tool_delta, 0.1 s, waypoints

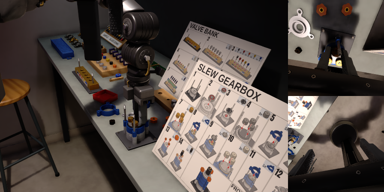R -56 123 424, 0 100 0, -16 0 -99, 110. L -21 495 819, 0 100 0, 45 0 -89, 27. Camera 567, -1 46 89, 100 1 0

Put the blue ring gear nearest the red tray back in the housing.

R500500500500500499500 L500500472500500501500
